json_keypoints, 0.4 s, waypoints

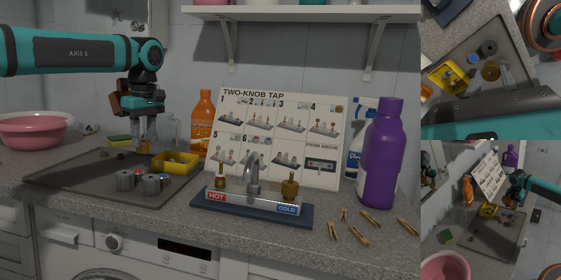R 627 -130 146, 1 1 -100, -97 25 0, 39. Camera -70 -622 381, 89 38 -26, 40 -91 4
{"arm": {"points": [626.0, -131.3, 266.2, 655.3, -137.5, 146.3, 598.2, -122.6, 146.1]}}

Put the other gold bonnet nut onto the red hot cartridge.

{"arm": {"points": [651.9, -261.5, 286.2, 673.3, -249.5, 166.2, 630.0, -272.9, 166.2]}}
